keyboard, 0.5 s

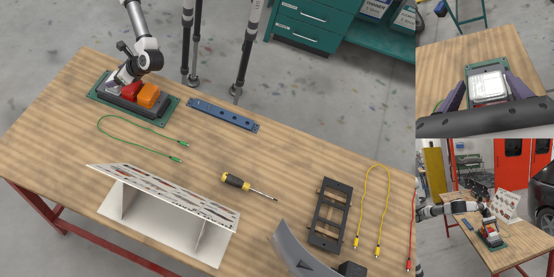R -256 1008 851, -65 71 28, 39 -1 92, 81. Base. Camera 1106, 7 86 51, 100 -8 0

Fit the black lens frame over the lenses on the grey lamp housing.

> a1 r43 w1
